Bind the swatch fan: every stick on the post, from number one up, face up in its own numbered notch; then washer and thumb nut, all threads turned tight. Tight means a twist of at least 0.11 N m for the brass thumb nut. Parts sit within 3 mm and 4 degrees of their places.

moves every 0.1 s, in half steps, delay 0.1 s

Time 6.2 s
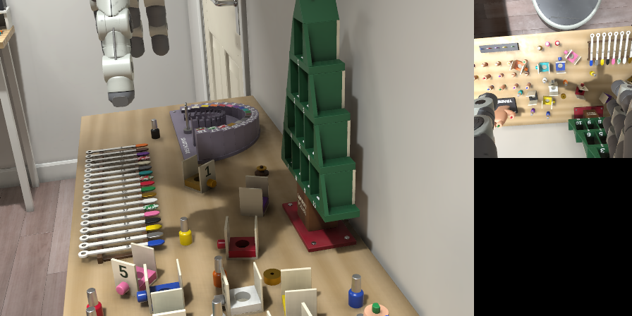C524 R468541409500600500492500600152t500408676i530590678m500590678r470590678e379436432

hold
Ri500503499r500503499
Ri500513494r500513494
Ri500520490r500520490
Ri500528483r500528483
Ri500521485r500521485
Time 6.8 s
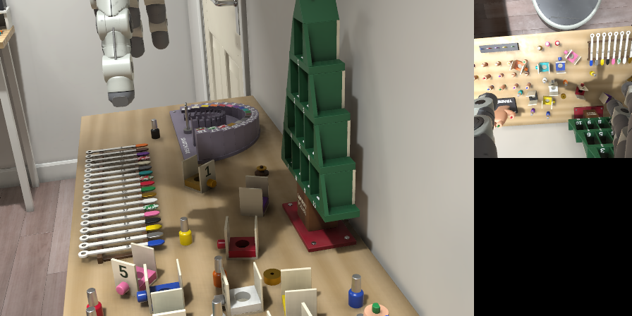C524 R468541409500600500492500600152t500408676i530611668m500590678r470611668e379436432

Ri500511491r500511491
Ri500505496r500505496
hold
Rt500501500i500507494m500499500r500507494
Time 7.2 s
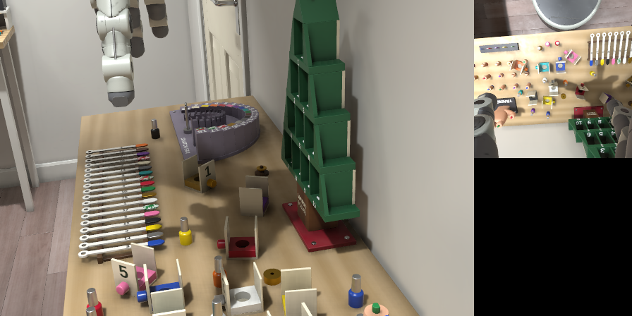C524 R468541409500600500492500600152t500407676i530620661m500590678r470620661e379436432

R494510499500504500500t500509500m500491500
R484526500500512500500t500512500m500488500
R464552499500528500500t500511499m500489499
R444578496500542500500t500509499m500490499
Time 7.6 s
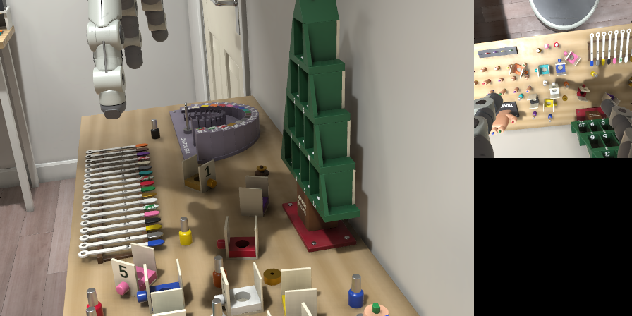C524 R466545409500600500499500600139t500417677i530625657m500580679r470625657e379436432

R432594496500550500500t500507500m500489500
R428598496500554500500t500507500m500488500
R440582498500544500500t500507500m500488500
R462562499498528500500t500507500m500488500
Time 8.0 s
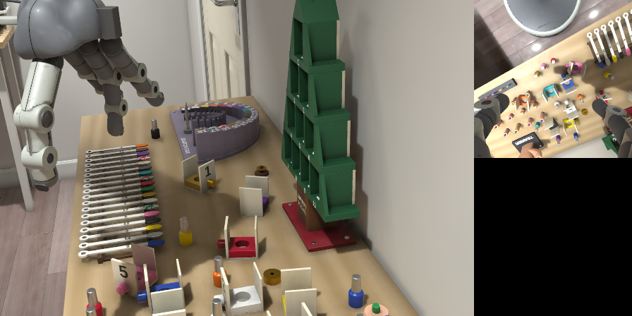C524 R450568408500600500540500592114t500427676i530625657m500564678r470625657e378435432

R480538499498514500500t500508500m500488500
R492514501500504500500t500508499m500488500
R498500500t500509499m500488497
Rt500509500m500488492
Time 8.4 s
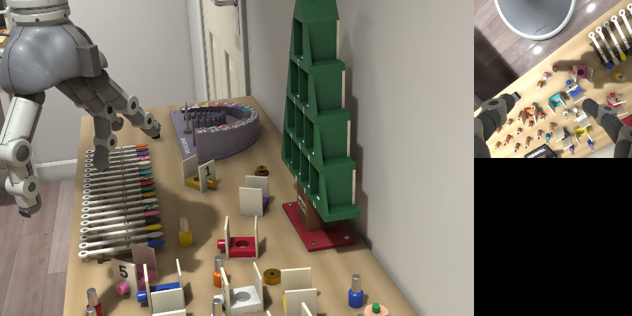C524 R447573408500600500546500589090t500436676i530625657m500549677r470625657e380436433

Rt500509500m500487486
Rt500510500m500488485
Rt500510500m500489490
Rt500510497m500490496
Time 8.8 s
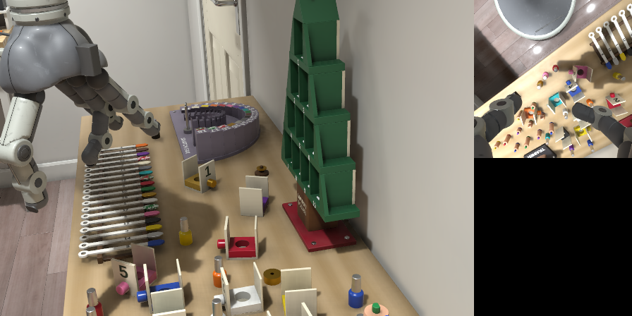C524 R447573408500600500546500589063t500446676i530625657m500533661r470625657e380436433

Rt500512490m500489499
Rt500512486m500488500
Rt500513485m500488500 B500500503
Rt500511490m500495500 B500500513
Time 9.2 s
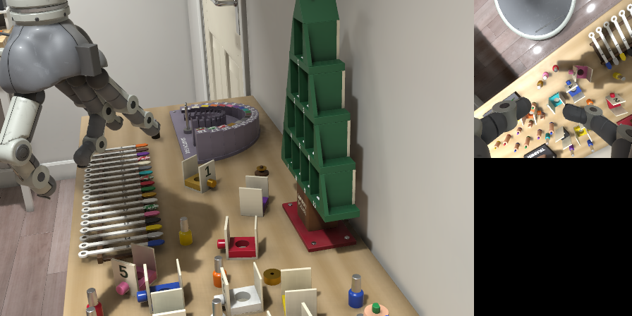C524 R447573408500600500546500589034t500462663i530625657m500519660r470625657e380436433

Rt500508495m500495499 B501500526
R500500502t500506499m500496500 B501500538
Rt500505501m500497500 B502500547
R500500502t500508501 B502500556
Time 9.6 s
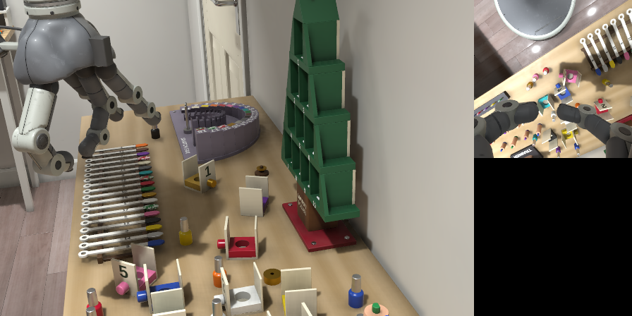C524 R448573418500600500538500593021t500470657i530625657m500514660r470625657e379436436

Rt500510501 B502500564
Rt500505498i500498501m500492496r500498501 B502500570
Rt500504500i500500499m500499500r500500499 B502500573
Rt500505500i500501499m500501501r500501499 B502500575
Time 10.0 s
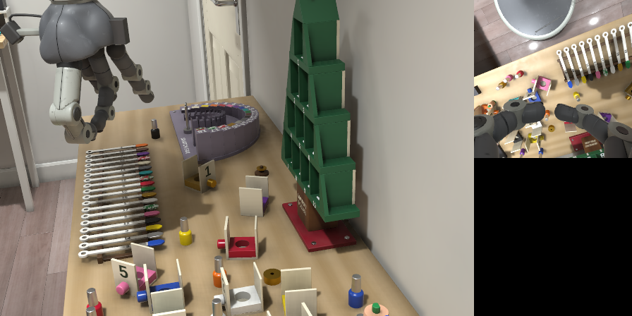C524 R447573445500600500515500599008t500478657i530623658m500510658r470623658e375436447

B502500574
Rt500502499m500501500 B502500571
Rt500505497i500495504m500491495r500495504 B502500565
Rt500502500i500499500m500501500r500499500 B502500558
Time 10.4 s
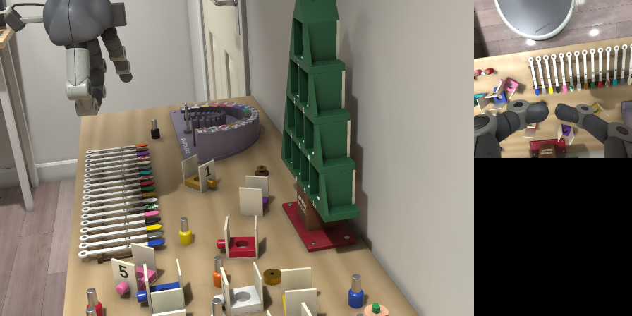C524 R441573466500600500496500600007t500482658i530625657m500512660r470625657e371436453

B502500550
Ri500503498r500503498 B501500540
B501500528
B501500516
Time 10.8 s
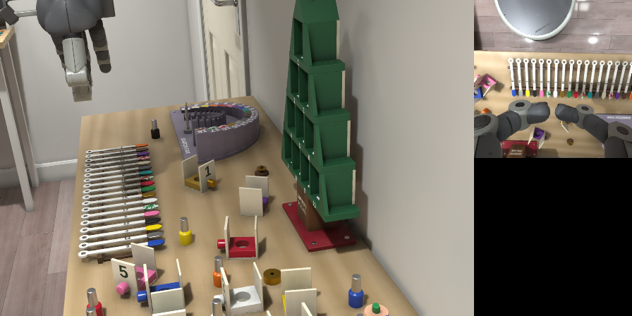C524 R434573481500600499481501598006t500484658i530625656m500513660r470625656e366436458

R503500497
hold
hold
hold
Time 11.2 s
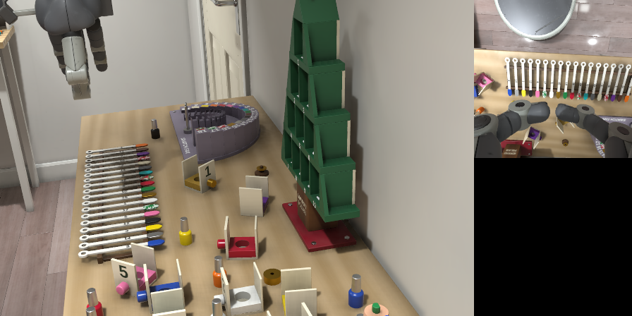C524 R433573482500600500480500598006t500484658i530625657m500513660r470625657e365436459

hold
R501504499
R503512500
R506540500
R510570502
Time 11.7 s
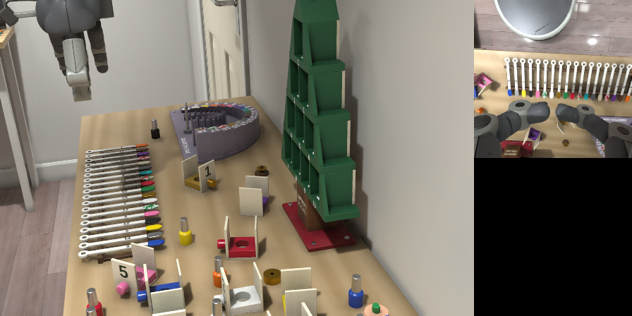C524 R434575482500600500480500598006t500484658i530625657m500513660r470625657e367438463

R511590503
R513596502
R511598500
R508598500e571552543
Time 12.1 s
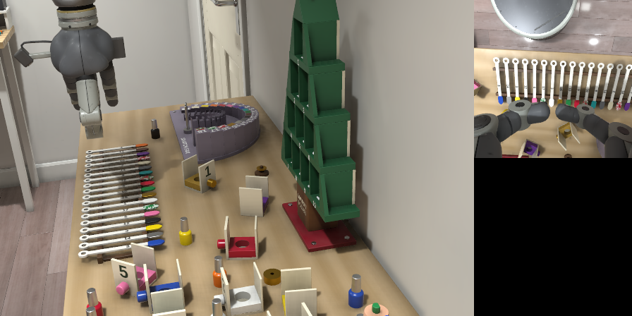C524 R436595483499600499480501598006t500484658i530625657m500513660r470625657e381447477

R507598502e571554535
R506594500e573554522
R503576500e562544511
R500552500e545530502
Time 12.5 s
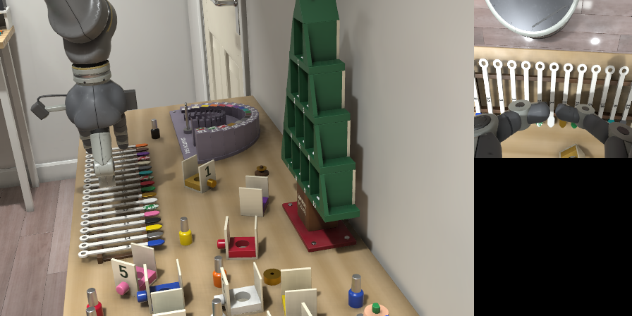C524 R437616483499600499480501598006t500484658i530625657m500513660r470625657e396459483

R500526500e524516497
Re507504496
hold
R500500500
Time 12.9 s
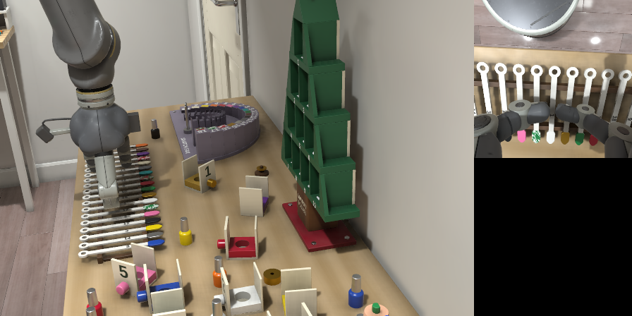C524 R438621483500600499480500598006t500484658i530625657m500513660r470625657e399461483

R500502500
R500508500503500500500
R501512501
R503512500
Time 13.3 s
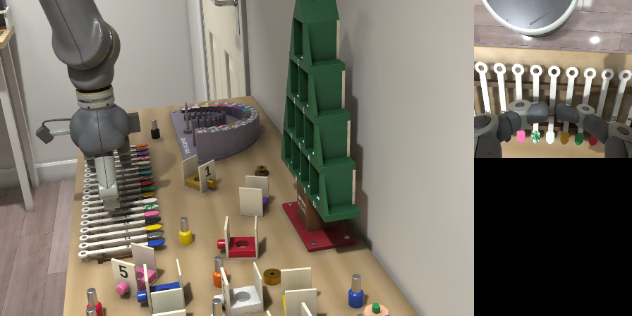C524 R438622483500600500480500598006t500484658i530625657m500513660r470625657e400462482

R500510500
hold
R500502500
hold
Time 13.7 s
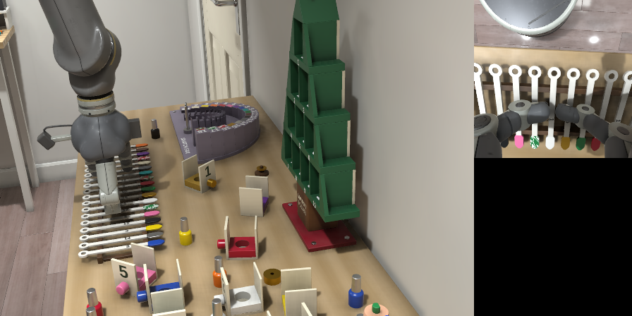C524 R438624483500600501480499598006t500484658i530625657m500513660r470625657e402463482

Rt500501500
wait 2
Rt500504500m500496500
Rt500505500m500495500
Rm500495500
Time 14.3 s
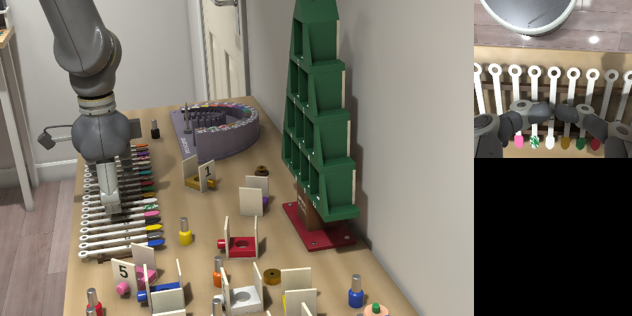C524 R438625483500600501480499598001t500487658i530625657m500511660r470625657e403463482

Rt500500499m500499499
Ri500498501r500498501
Ri500498502r500498502
Ri500498502r500498502
